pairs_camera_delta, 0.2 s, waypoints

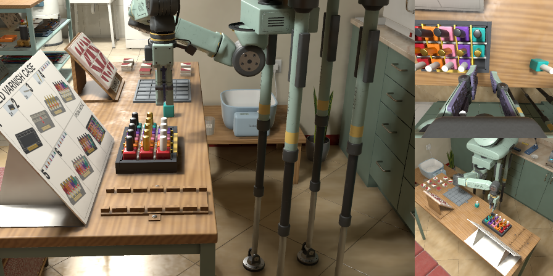R -113 -111 1344, 0 92 39, -6 -39 92, 27. Base. Camera 562, 1 -92 -40

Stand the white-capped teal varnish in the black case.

position x=-1 y=-21 z=+50 rotation rx=+0.5 ry=-0.9 rz=-0.4 | base forward=+0 left=+0 turn_left=+0.0
